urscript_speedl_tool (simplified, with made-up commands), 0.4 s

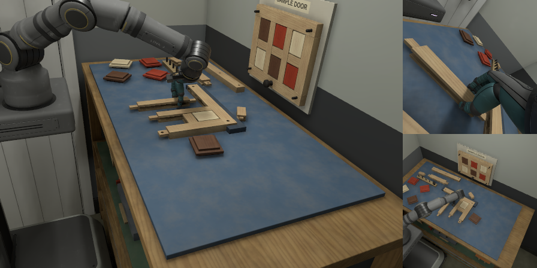R -48 454 1006, -2 100 4, -38 -4 92, 17, tips 13 23 104, 18 52 105, 4 53 105. Base. Camera 482, 3 49 87, 100 -6 0

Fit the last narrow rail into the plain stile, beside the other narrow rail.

speedl(in_tool([-0.016, 0.000, 0.003, 0.00, 0.00, 0.00]), a=5)
rq_move(246)
set_thumb([0.000, 0.000, 0.000])
set_index([0.000, 0.000, 0.000])
set_middle([0.000, 0.000, 0.000])
set_base([0.000, 0.000, 0.000])
